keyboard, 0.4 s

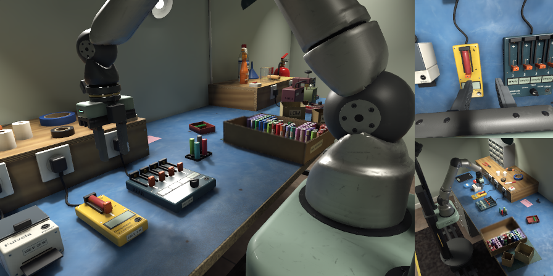R -220 220 558, 1 100 0, 62 0 78, 40. Base. Camera 1134, -1 33 95, 100 3 0

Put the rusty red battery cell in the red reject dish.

> a36 f45 s16
